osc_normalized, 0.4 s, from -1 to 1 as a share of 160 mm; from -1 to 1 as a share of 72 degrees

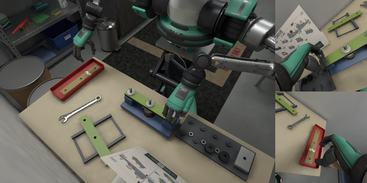R 400 -338 953, 0 1 -100, 98 -20 0, 54, tips 14 12 125, 23 81 125, 7 82 125, -10 40 66, -22 39 59. L 445 176 968, -1 0 -100, -100 2 1, 25, tips 15 -26 124, 24 -66 125, 6 -66 125, -10 -42 56, -22 -42 51. Base. Camera 772 282 1542, -46 -38 -80, -60 80 -3

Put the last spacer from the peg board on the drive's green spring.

[0.000, 0.000, 0.000, 0.000, 0.000, 0.000, -0.14, 0.000, 0.000, 0.000, 0.000, 0.000, 0.000, 0.000, 0.000, 0.000, 0.000, 0.000, 0.000, 0.000, 0.000, 0.000, -0.002, 0.001, -0.052, 0.000, 0.000, 0.000, 0.80, 0.000, 0.000, 0.000, 0.000, 0.000, 0.000, 0.000, 0.000, 0.000, 0.000, 0.000, 0.000, 0.000, 0.000, 0.000, 0.000, 0.000, 0.000]
